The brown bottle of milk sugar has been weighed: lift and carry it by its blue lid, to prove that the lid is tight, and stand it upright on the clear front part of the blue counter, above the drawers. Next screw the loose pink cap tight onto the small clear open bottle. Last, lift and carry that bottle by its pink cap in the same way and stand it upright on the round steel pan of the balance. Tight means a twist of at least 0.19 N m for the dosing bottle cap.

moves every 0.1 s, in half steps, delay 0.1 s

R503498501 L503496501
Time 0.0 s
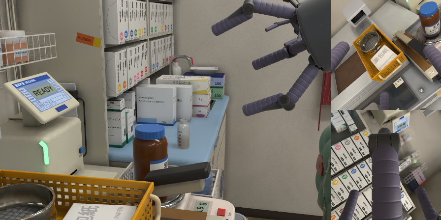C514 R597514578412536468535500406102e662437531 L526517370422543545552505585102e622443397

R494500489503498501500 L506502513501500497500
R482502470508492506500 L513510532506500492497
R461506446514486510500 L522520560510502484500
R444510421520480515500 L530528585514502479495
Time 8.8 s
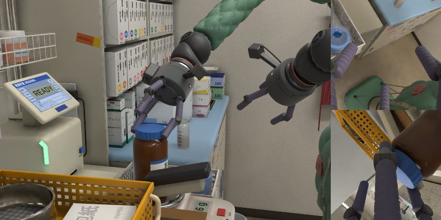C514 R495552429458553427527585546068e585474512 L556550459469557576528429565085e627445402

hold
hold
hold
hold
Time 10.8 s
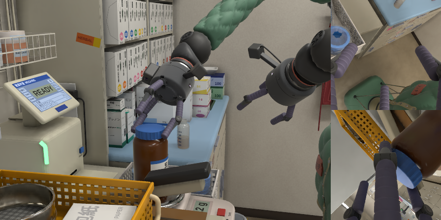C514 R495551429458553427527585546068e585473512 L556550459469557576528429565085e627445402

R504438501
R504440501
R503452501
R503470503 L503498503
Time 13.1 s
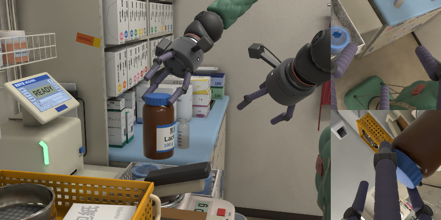C514 R499540452447552433533585541068e599463526 L556550459469557576528429565085e627445402

R527504639502524499500
R527504639500526500500
R527502639500526500500
R527502639500526500500
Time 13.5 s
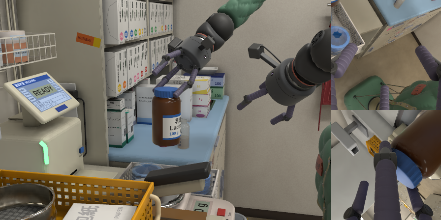C514 R503541476438552442538585536068e609460537 L556550459469557576528429565085e627445402

R527502639502524499500
R527502639500524500500
R527502639500524500500
R525502639500526500500 L501498504
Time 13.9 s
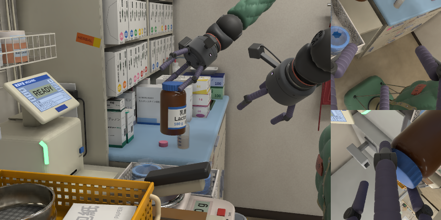C514 R507541500430552452543585530068e620459545 L556550460469557576528429565085e627445402

R527502639500526500500 L501502523500502500500
R527500639500526500500 L497506547500504500500
R527500639499526498500 L492514583502506499500
R525502639501526497500 L487518607503506501500
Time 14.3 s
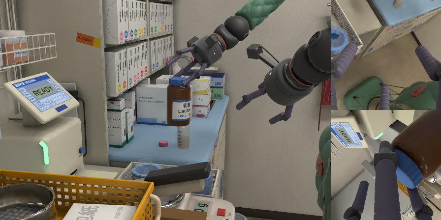C514 R511542524423552463547586523068e629459550 L556550463470557576528429565085e625445402

R525502639502526499500 L485522625503506501500
R527502639500526500500e521496525 L485524632503506501500
R527500639500524500500 L485526633504506501500
R527500639500524500500 L483530634505506503500
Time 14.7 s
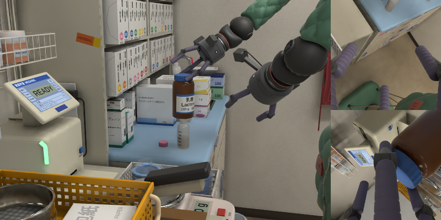C514 R516543547419552475550585515068e635459554 L553554483473557578531428563085e613450405

R526502637502526499500 L480536631508504504500
R526502637500526500500 L478540630508504504500
R528500636500526500500 L474546625510502505500
R528504636500524500500 L471550623513500506500
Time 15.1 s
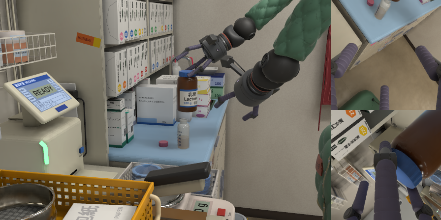C514 R520544571416552487552585508068e637458558 L549561506475554581534427559085e600459417

R527512632500524500500 L468556618515498506500
R524522625502524499500 L464560615517496507497
R522540611502520499500 L461566610519494506497
R521558596502518499500 L460570608521494508500
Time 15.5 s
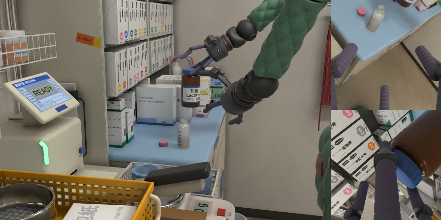C514 R524546595415552498552585500068e637461563 L544570527474547584536424554085e589472432

R516576575500512500500 L457572605521492508500
R514588556500510500500 L456574603521492508500
R510594537 L457572599521492508500
R508594525 L461568593520492508500
